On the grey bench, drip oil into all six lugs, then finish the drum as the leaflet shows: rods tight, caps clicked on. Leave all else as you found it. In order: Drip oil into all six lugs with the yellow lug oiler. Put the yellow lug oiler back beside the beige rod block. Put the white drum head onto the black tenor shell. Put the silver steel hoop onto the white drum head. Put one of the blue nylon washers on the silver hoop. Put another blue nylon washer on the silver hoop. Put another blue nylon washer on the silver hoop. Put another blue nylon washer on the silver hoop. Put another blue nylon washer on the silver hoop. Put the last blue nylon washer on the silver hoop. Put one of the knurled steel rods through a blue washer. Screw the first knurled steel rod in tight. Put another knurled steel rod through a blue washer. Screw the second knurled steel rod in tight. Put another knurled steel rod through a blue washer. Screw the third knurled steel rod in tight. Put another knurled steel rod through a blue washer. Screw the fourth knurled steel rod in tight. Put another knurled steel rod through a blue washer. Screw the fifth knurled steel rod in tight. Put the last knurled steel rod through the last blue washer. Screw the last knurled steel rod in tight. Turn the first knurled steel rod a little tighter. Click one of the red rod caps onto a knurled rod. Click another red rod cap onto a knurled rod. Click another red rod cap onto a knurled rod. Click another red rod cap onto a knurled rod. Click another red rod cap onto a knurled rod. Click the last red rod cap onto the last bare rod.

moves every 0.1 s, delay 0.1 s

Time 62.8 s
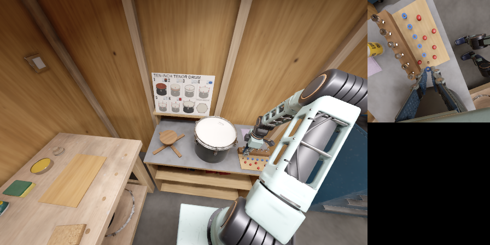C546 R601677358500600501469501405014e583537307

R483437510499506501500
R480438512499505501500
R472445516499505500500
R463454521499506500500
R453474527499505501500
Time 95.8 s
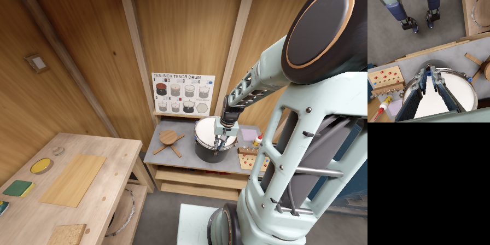C546 R546641343500600500401500512013e540507284

R500501500
R500506500
R500510499
R500512499
R500511499
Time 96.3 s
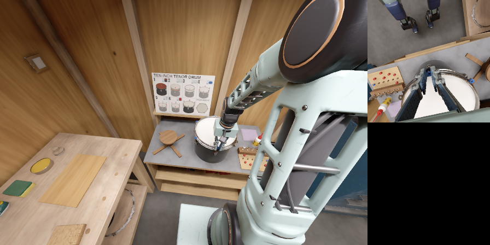C546 R546643343500600500401500512013e541508285

R500509500
R500508500500500500510
R500505500500500500508
hold
hold
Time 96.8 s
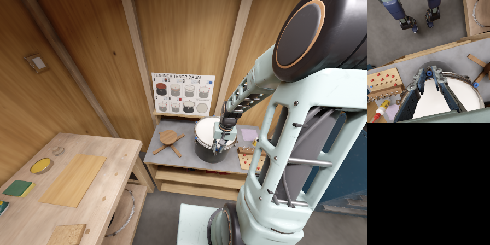C546 R546648343500600500401500512021e541509289

hold
hold
hold
hold
hold
R500491500
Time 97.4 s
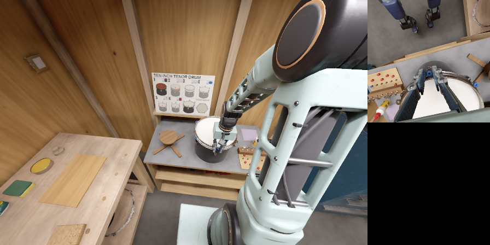C546 R546648343500600500401500512022e541509289

R503482500500499500500
R519478501500496500500
R537482503500494500500
R551496504500492500500
R558511505500491500500
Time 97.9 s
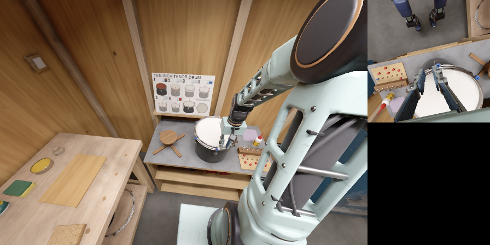C545 R554640343500600500400500507022e543507283

R560522504499492500500
R560526504500492499500
R558528504500491499500
R555530503500491499500
R554532504501492499500
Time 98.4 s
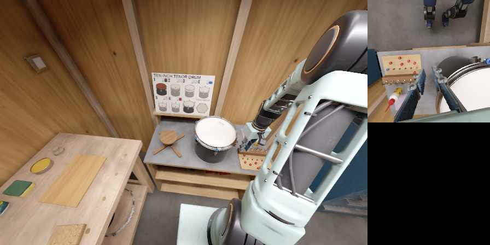C545 R588652346499600499401499489022e559515295

R554533504501492499500
R554533504501491499500
R555532504501491499500
R555532504501491499500
R554532505500492499500
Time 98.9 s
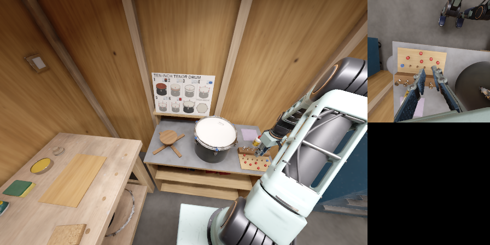C546 R618669348499600500404499473022e581531303

R552532505500492499500
R549530504501492499500
R537522503501494499500
R523513502501497499500
R510506502
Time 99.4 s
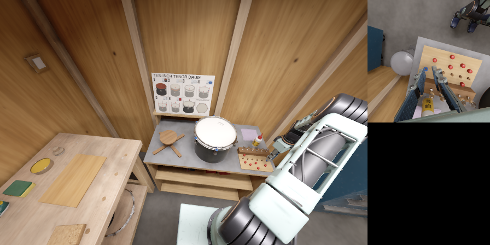C546 R642684350499600500408498461022e598552305

R503502501501499498500
R500500501
hold
R500501501
R500505501
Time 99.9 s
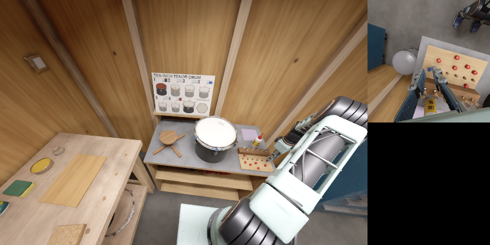C546 R644684350500600501408500460022e600554305

R499511501
R500515501
R500515501
R500513500
R500510500
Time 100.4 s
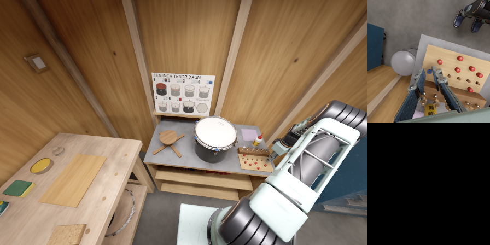C546 R644691351500600500408500460022e601558306

R500505500
hold
hold
R500500500500500500487
hold
hold
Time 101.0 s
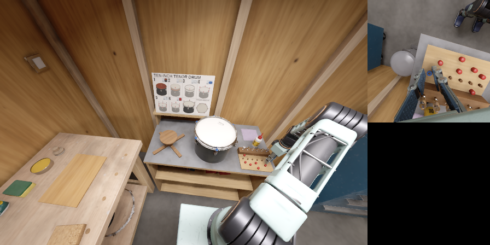C546 R644693351500600501408500460021e601560307

hold
hold
R500500500500500500494
hold
hold
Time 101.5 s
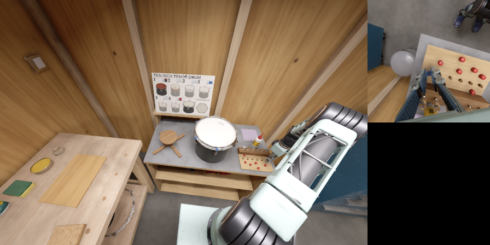C546 R644693351500600500408500460013e601560307

R500491500
R498481500500499500500
R490467501500496500500
R478459503500492501500
R464458505499490501500
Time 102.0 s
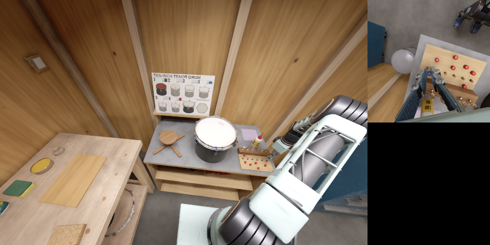C546 R641683351501600501410501456013e599554305

R454464505499489501500
R449466506499489500500
R449466506499489500500
R449466507499489501500
R448466507500489501500
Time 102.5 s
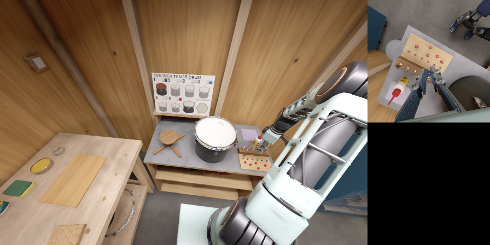C546 R616663354501600501421501439013e584533302

R448467506499489501500
R449467506499489501500
R451468507499489501500
R454472506500490501500
R465481504500493501500
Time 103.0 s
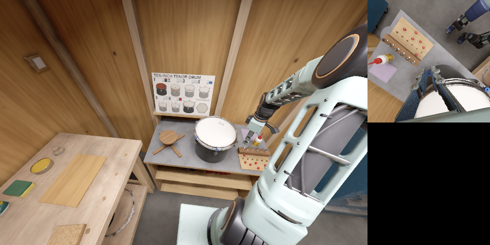C546 R589645357501600501435501424013e567518296

R477488503499496501500
R490495502499498501500
R497499501
hold
hold
R500505500
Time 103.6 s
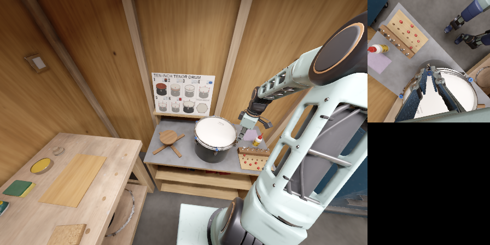C546 R580641358500600500440500420013e562515293

R501510500
R501512501
R500511501
R500510500
R500508499501500500510
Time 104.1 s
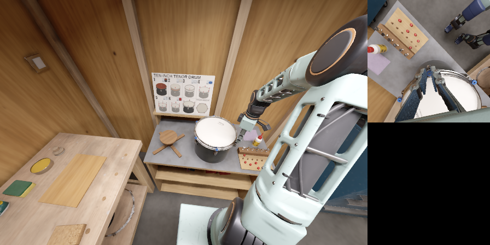C546 R580645358500600500440500420013e563517296

R500504500501500500508
R500501500500500500500
hold
hold
hold
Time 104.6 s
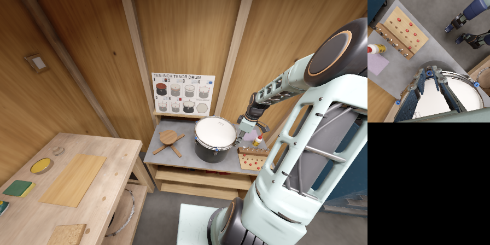C546 R580647358500600500440500420022e564518296

R500492500
R501484501500499500503
R508479504500495500500
R516483507500489500500
R526507512500485500500
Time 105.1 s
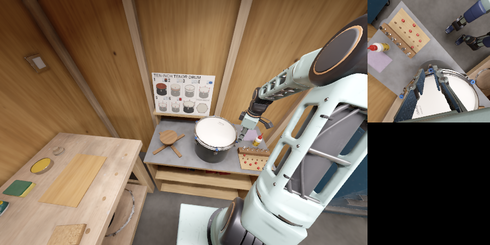C545 R583641359500600500444500417025e563516294

R531533515500483500500
R533547516500482500500
R530548515500483500500
R527548512500483500500
R524544512501484499500
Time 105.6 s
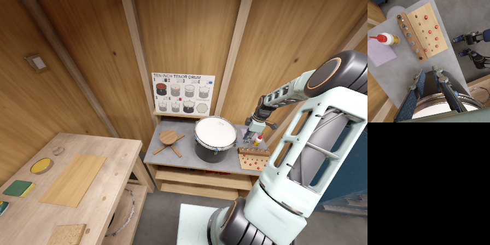C545 R598659367499600499473499404025e577529304

R519533509501488499500
R511521505501493499500
R505510502501497499500
R502503501
hold
